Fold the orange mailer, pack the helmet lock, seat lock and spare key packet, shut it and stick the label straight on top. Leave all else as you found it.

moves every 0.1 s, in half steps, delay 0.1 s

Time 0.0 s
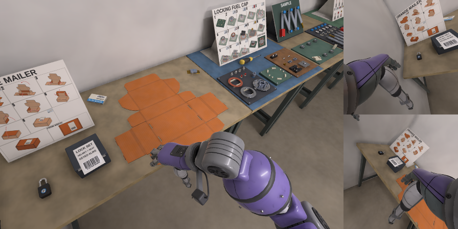C550 R504629303500600500416500554096t515488623i521606624m504606625r487607622e581623269 L421625252500600500584500446096t515512623i521394624m504394625r487393622e467632197

hold
L493500492504496508500e494510485
L486502482507490521500e483524459
L490492467506494515500e464520455
L503472454499508494500e476498492
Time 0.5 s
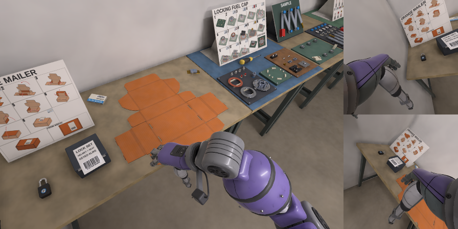C550 R504629303500600500416500554096t515488623i521606624m504606625r487607622e581624269 L419624248491600504586510449096t515512623i521394624m504394625r487393622e464635190

L508472461495512484500e509486525
Le519488525
hold
L500500500
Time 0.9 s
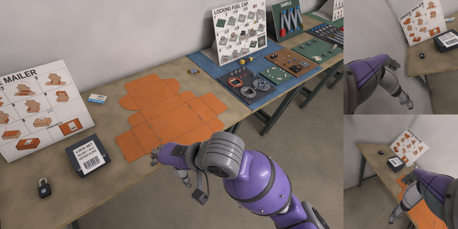C550 R504629303500600500416500554096t515488623i521606624m504606625r487607622e581623269 L421621243498600502583503445096t515512623i521394624m504394625r487393622e465633193

hold
B500499500
B500497498
B500494497
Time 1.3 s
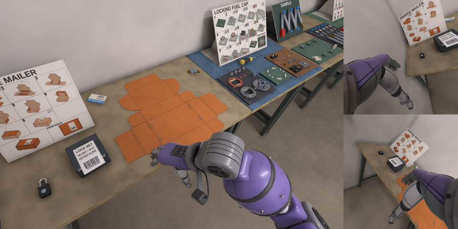C550 R504629303500600500416500554096t515488623i521606624m504606625r487607622e581623269 L421621243498600502583502445096t515512623i521394624m504394625r487393622e465633194

B500491495
B500487494
B500484492
L502500501 B500481491
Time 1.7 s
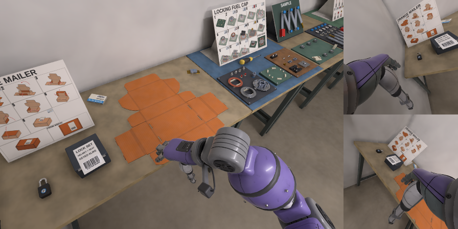C550 R508629307500600500417500556096t515488623i521606624m504606625r487607622e584623271 L424621249498600502582502443096t515512623i521394624m504394625r487393622e467633198

B500479490
B500476488
B500474486
B499472486
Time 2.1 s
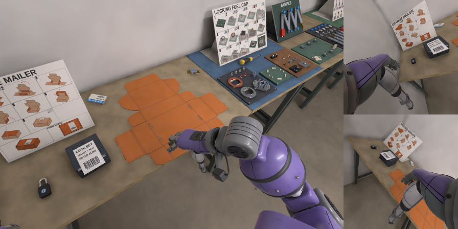C550 R518629316500600500419500558096t515488623i521606624m504606625r487607622e592623277 L431621260498600502580502441096t515512623i521394624m504394625r487393622e473633207

B499469485
B500467483
B500466483
B499464482
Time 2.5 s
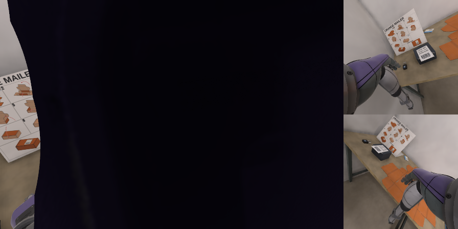C550 R532629327500600500422500562096t515488623i521606624m504606625r487607622e603623284 L443621275498600502577502437096t515512623i521394624m504394625r487393622e481633220

B499463481
B499461480
B500461481
B500460480
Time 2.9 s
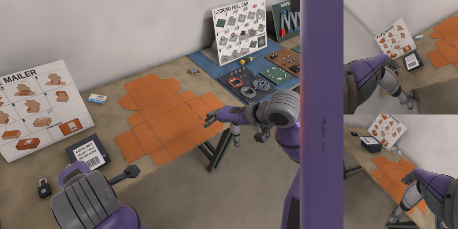C550 R549629339500600500425500567096t515488623i521606624m504606625r487607622e618623292 L457621292499600502574502433096t515512623i521394624m504394625r487393622e492633235

B500460480
B499459480
B499460480
B499461480
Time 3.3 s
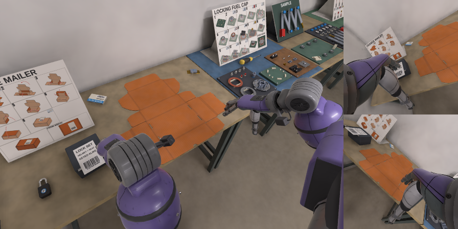C550 R570629353500600500430500571096t515488623i521606624m504606625r487607622e638623303 L476621313499600502569502428096t515512623i521394624m504394625r487393622e508633254

B499461480
B499461481
B500462481
B500465482
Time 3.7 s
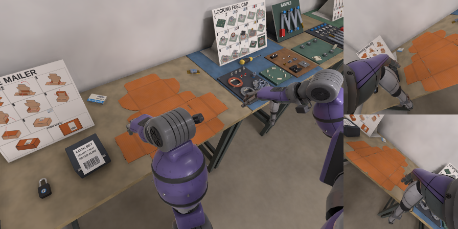C550 R587629362500600500434500575096t515488623i521606624m504606625r487607622e650623308 L491621327499600502565502424096t515512623i521394624m504394625r487393622e519633265

B500466483
B499468484
B499470485
B500472486
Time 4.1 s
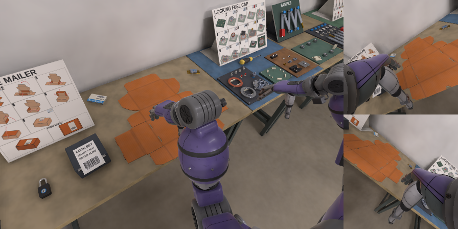C550 R604629371500600500438500578096t515488623i521606624m504606625r487607622e664623313 L506621340499600502562502421096t515512623i521394624m504394625r487393622e531633278

B500474487
B500476488
B500479490
B500482491
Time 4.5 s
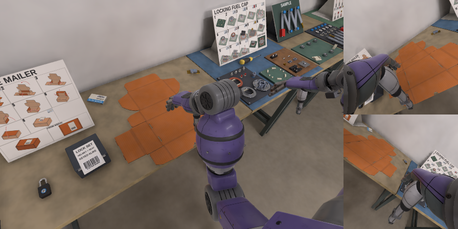C550 R617629376500600500440500580096t515488623i521606624m504606625r487607622e676623317 L518621349499600502559502419096t515512623i521394624m504394625r487393622e541633286

B500485492
B500488494
B500491496
B500494497
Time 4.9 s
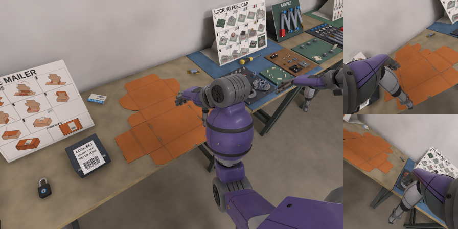C550 R624629379500600500442500582096t515488623i521606624m504606625r487607622e682623319 L525621354499600502557502418096t515512623i521394624m504394625r487393622e547633292

hold
hold
hold
hold
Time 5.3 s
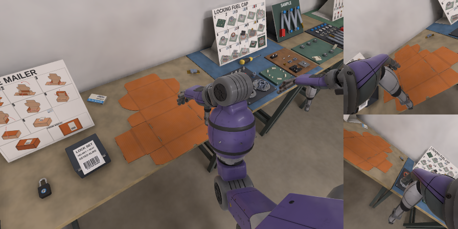C550 R625629380500600500443500582096t515488623i521606624m504606625r487607622e684623319 L526621355499600502556502418096t515512623i521394624m504394625r487393622e548633293

L498502509500504503500
L494504521499510507500e473500499
L486508535500518513500e448498498
L476516547499526517500e431496494
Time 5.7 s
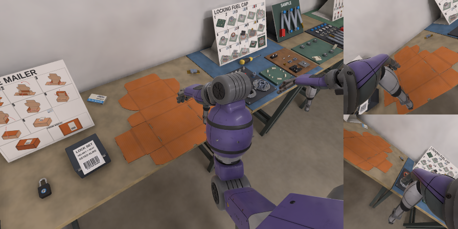C550 R626629380500600500443500582096t515488623i521606624m504606625r487607622e684623319 L525621358495600502552504415096t515512623i521394624m504394625r487393622e546633293

L468526554497530518500e415490492
L457536555493532515500e397480486
L442546549491528511500e389472480
L421554537489524504500e381462474
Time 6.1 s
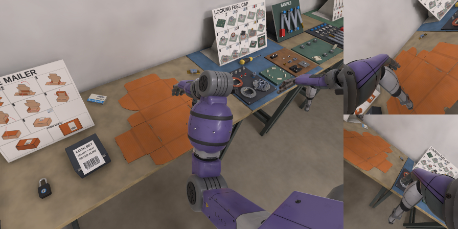C550 R626629380500600500442500582096t515488623i521606624m504606625r487607622e684623319 L517627369483599500532506405096t515512623i521394624m504394625r487393622e529631291

L398558520488518499500e380452465
L382550502489508491500e386444457
L367540485493498487500e396438452
L360528472496488482500e406438448
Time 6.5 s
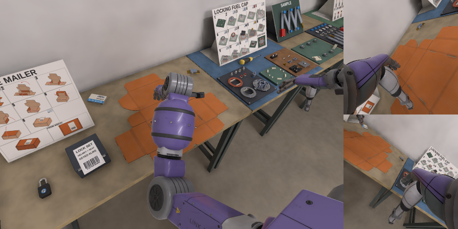C550 R625629380500600500442500582096t515488623i521606624m504606625r487607622e684623319 L495639372485599492522496403096t515512623i521394624m504394625r487393622e504621285

L361512463500482480500e419438447
L378500458503480482500e438446452
L397492460505480486500e455456457
L422490470506484489500e469468468
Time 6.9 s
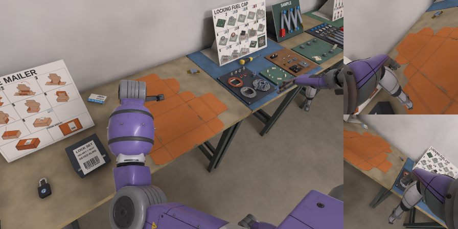C550 R625629380500600500442500582096t515488623i521606624m504606625r487607622e684623319 L468641364498600491534492406096t515512623i521394624m504394625r487393622e487608275

L453494482504490495500e482482481
L482496494501496498500e492492491
hold
L500500500
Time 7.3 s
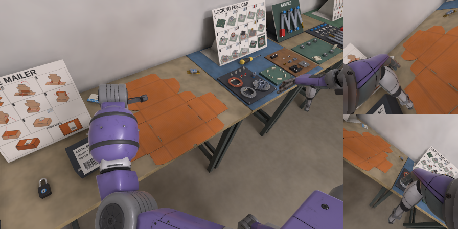C550 R626629380500600500443500582096t515488623i521606624m504606625r487607622e684624319 L460640361503600493539493408096t515512623i521394624m504394625r487393622e483603270

hold
R495502504 L500506500
R462516523492498494500 L500546500
R425532548483496489500 L500590500502500501500
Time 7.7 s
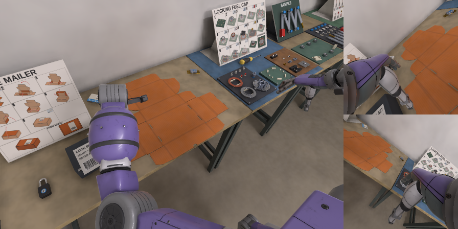C550 R622630381501600498442502581096t515488623i521606624m504606625r487607622e684622324 L460643361503600494539493408096t515512623i521394624m504394625r487393622e483604270

R405542563479496484500e467452631 L500602500
R404544562483498487500e438470616 L499578502
R405544560487498490500e415498593 L500542500
R403544559489496494500e398518573 L501516498
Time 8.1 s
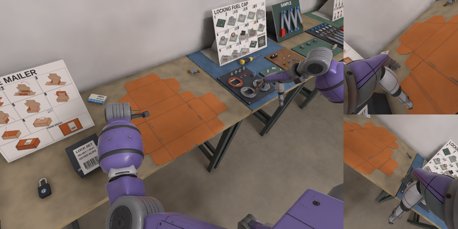C550 R606638392511598485441518579096t515488623i521606624m504606625r487607622e677615344 L460659361503600494539493408096t515512623i521394624m504394625r487393622e486610269

R401542560492494497500e390524557
R402538558498494499500
R399538558502494501500
R396538559504494505500
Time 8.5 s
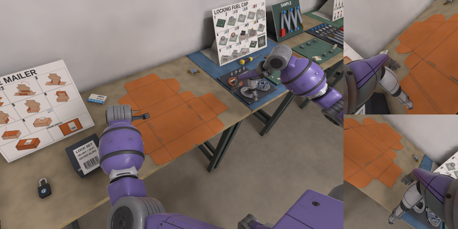C550 R586647405515597481439525576096t515488623i521606624m504606625r487607622e655619357 L460660361502600494539494408096t515512623i521394624m504394625r487393622e487611269

R397536557508494509500
R401536555513494510500
R404540555517492513500
R411542550521492516500
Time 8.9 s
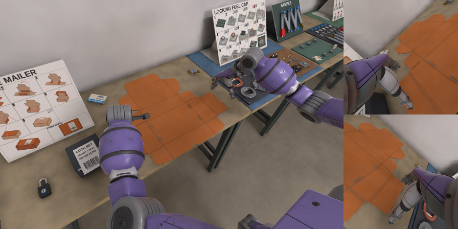C550 R564654417511598486435518574096t515488623i521606624m504606625r487607622e635620362 L460660361502600494539494408096t515512623i521394624m504394625r487393622e487611269

R440530532516494512500
R475512513
hold
hold
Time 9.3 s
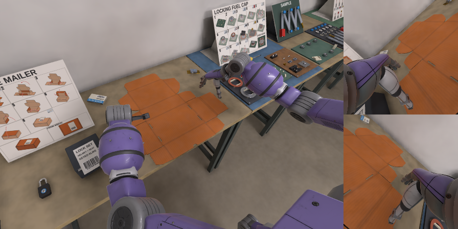C550 R554660423505600494432508573096t515488623i521606624m504606625r487607622e625620361 L460660361502600494539494408096t515512623i521394624m504394625r487393622e487611269

R494524495 L500526497500498500500
R488548493 L502548494
R489552491500498500500 L504552495
R492538494 L502538497
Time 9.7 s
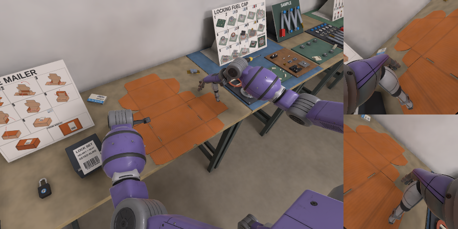C550 R553667422505600494431507572096t515488623i521606624m504606625r487607622e624623359 L460667360503600494540493409096t515512623i521394624m504394625r487393622e488613269

R496528495 L502526497
R498520496 L504520498
R500510497 L503512500
R501506498
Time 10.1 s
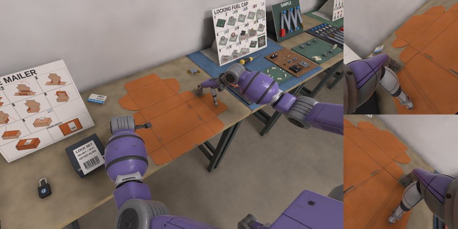C550 R552671421505600495431507572096t515488623i521606624m504606625r487607622e623624358 L461671360502600494540494409096t515512623i521394624m504394625r487393622e489615269

hold
hold
R503504487 L512502494
R505504474 L524502486
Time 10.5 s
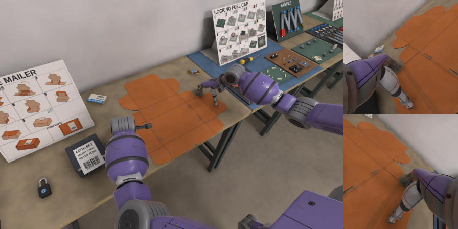C550 R552671421504600495431506572096t515488623i521606624m503607625r487607622e624624358 L461671360502600495540494409096t515512623i521394624m504393625r487393622e490615269

R511502463 L530502475
R518502461498498499500m501497501 L530502465498498499500
R522502462 L529502459m501502501
R527502462 L529502456
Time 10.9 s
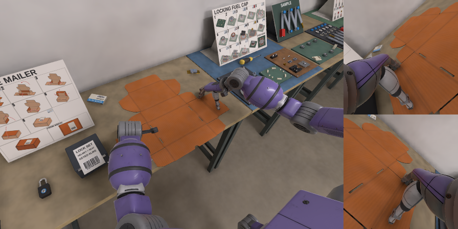C550 R555671414504600496431506572096t515488623i521606624m504608625r487607622e629627355 L467671354502600495541495409096t515512623i521394624m504392625r487393622e489617262

R526502460498498499500m501497501 L529502456
R528504461 L529502456498498499500e492498455
R526504460 L530502455i500501500m500503500
R529504459497498498500 L530502455497498498500
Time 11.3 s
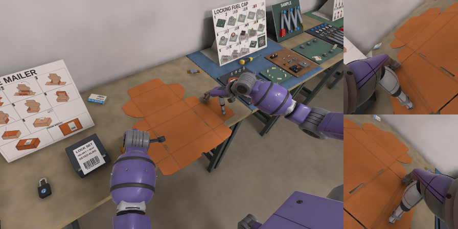C550 R561671405504600496430506571096t515488623i521606624m505607625r487607622e639631350 L474671344502600495542495409096t515512623i521394624m504393625r487393622e487618249

R529502459 L530502455
R528504461m500497500 L527502458498498499500
R523504464498498499500m499496500 L524502463
R518502473 L519498469m500502501
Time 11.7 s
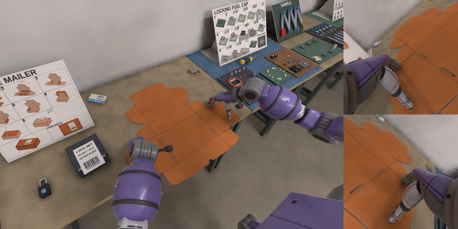C550 R565671398504600496429506571096t515488623i521606624m505607625r487607622e645632348 L479671337502600495543494410096t515512623i521394624m504394625r487393622e487618243

R511486496500496500500 L505480484
R501466518504490505500m500497501 L494460498
R490448533509480517500m500500501 L518456493503508500500m500499500
R484446533510476526500m500502500 L553470478504516501500
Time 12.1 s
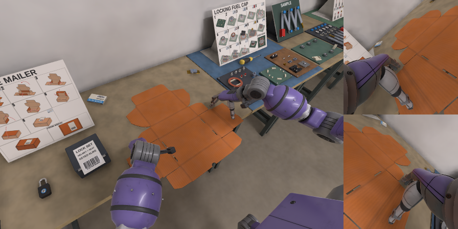C550 R567666398501600499425502566096t515488623i521606624m504604626r487607622e649631347 L480666334502600495542494410096t515512623i521395624m504396626r487393622e486616239

R483460525490494525500 L583492465507522501500
R482478517467516523500m500502499 L595504462509526502500
R480490512455528518500 L595512462507528501500
R480490512451530518500 L598514462508530499500
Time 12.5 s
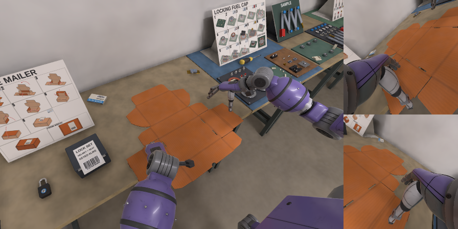C550 R562659402483598487426497567096t515488623i521606624m504606625r487607622e649628350 L498664327500600500526500404096t515512623i521395624m504394626r487393622e487615231

R482490514451530518500 L598514465510528500500
R483490515452530516500 L598512465510528500500
R483492515452530516500 L600512466510528500500e514508475
R485492516454530517500 L596512468507528501500
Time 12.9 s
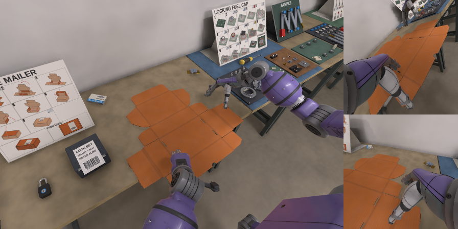C550 R558656404466585459442516580096t515488623i521606624m504607625r487607622e641628353 L518666319500600507506507400096t515512623i521395624m504394626r487393622e490616222

R485490519452530519500 L597514469507528501500
R486490522452530519500 L592512473510526500500
R486492522454530517500 L563508481507518501500
R487494523452530516500 L533504490503510500500
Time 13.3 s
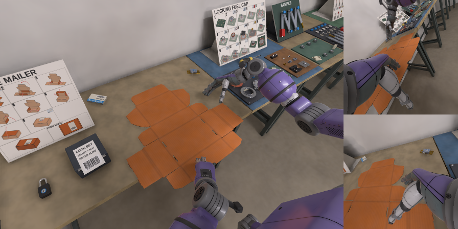C550 R554653408445560442457538582096t515488623i521606624m504607625r487607622e634628354 L538669313502599514486514402096t515512623i521395624m504394626r487393622e494620219

R489496524452530516500 L511502499
R490498525454530517500
R491498521457526517500
R492496519463522515500
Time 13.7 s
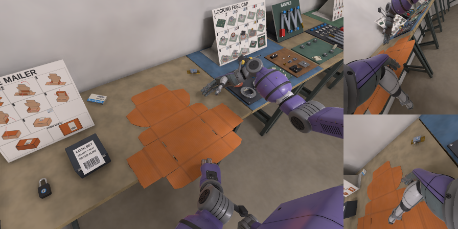C550 R550651413426531440467561572096t515488623i521606624m504607625r487607622e628627356 L541669313502599514484514402096t515512623i521395624m504394626r487393622e496621218

R494498511478514508500 L498500499
hold
hold
hold
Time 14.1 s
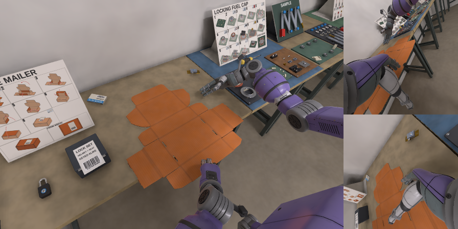C550 R549650415420519443469568566096t515488623i521606624m504607625r487607622e626626356 L541669313502599514484514402096t515512623i521395624m504394626r487393622e496621218

hold
hold
R502502501
hold
R502500501
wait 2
